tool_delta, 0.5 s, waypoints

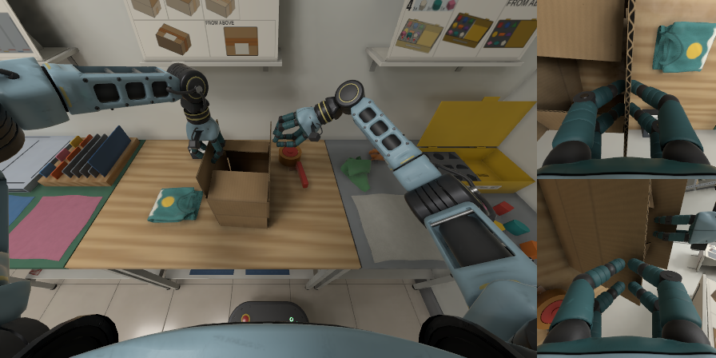R 32 366 454, -80 60 3, -60 -80 2, 3, tips 19 -9 131, 19 10 131, -19 10 131, -19 -10 131. L -179 402 411, 0 100 0, -100 0 1, 0, tips 19 7 130, 19 -7 131, -19 -8 130, -19 6 131. Base. Head 0 52. Camera 638, 0 79 62, 100 0 0

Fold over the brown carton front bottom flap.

R500518534512500500500t500500500i500501500m500500500r500500499 L500500501500500500501t500490495i500518490m500517491r500480489 B500500500
